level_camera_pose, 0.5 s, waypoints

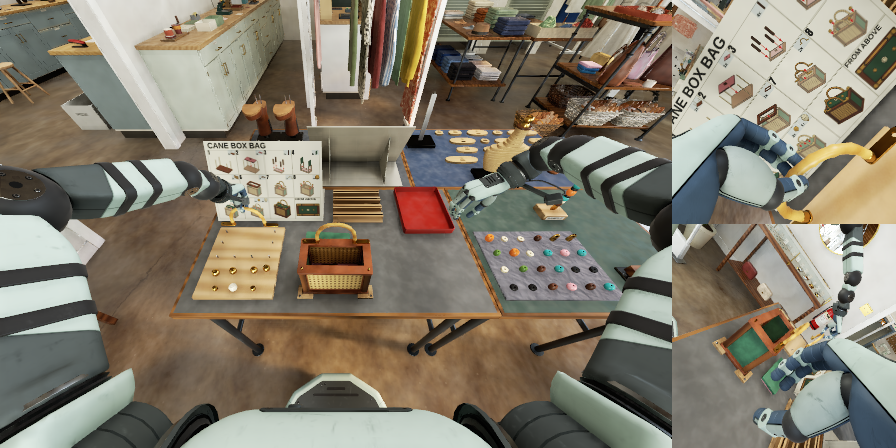R 327 429 386, -17 99 -3, -98 -17 -13, 29, tips 13 18 104, 20 60 106, 5 60 105, -9 34 56. L -298 523 499, -1 100 0, -1 0 -100, 6, tips 12 -28 104, 20 -46 105, 5 -46 105, -8 -34 49. Base. Head 0 50. Camera 680, 0 77 63, 100 0 0
R582607347483599497402483487029t500500500i500500500m500500500r500500500 L426631375499600500499500400006t500500500i500500500m500500500r500500500 B500500500 E500500

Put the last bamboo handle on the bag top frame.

R582607346483599497402483487030t500499500i500499499m500499499 L446606361499600500499500400000t501488496i499507497m500505497r500499499 E501500
